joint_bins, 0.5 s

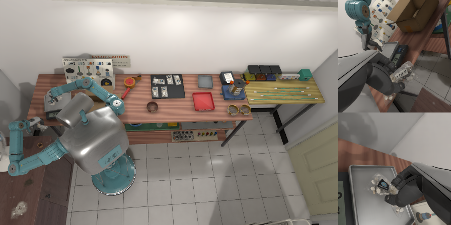R joints 94 -1 -113 58 66 -50 67, 623 24 96, 0 0 -100, 99 14 0, 18, tips 15 25 124, 21 58 126, 4 58 126. L joints 39 54 -29 112 81 -76 -26, 441 236 140, 0 0 -100, -45 89 0, 24, tips 16 -25 124, 21 -62 125, 4 -64 125. Torso joints 358. Base. Camera -668 135 1734, 29 -40 -87, -70 -71 10

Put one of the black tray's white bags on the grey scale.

100 123 146 107 102 130 120 9 128 126 128 128 131 129 128 131 129 128 128 128 128 128 128 128 24 128 128 128 128 128 128 128 128 128 128 128 128 128
